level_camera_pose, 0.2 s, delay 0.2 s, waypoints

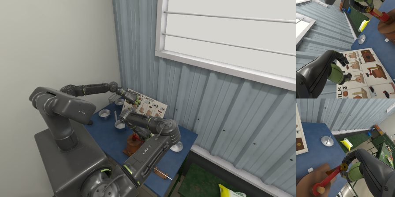R -9 744 593, 1 100 0, 99 -1 -15, 22, tips 14 28 124, 24 65 126, 6 65 125, -10 43 56, -22 41 51. L -86 681 876, 33 87 38, -88 13 46, 32, tips 15 -23 124, 23 -70 125, 7 -70 126, -10 -40 66, -22 -39 60. Base. Camera 961, 1 58 81, 100 -2 0
R498686398501600500599499485022t500500500i500500500m500500500r500500500l500500500 L478670469533587538412513546032t500500500i500500500m500500500r500500500l500500500 B500500500

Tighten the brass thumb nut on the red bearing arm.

R498686398501600500599499514027t500496500i500504500m500503500l501499501 L478670469533587537413513547033t500501500m500499500r500499499l501499499
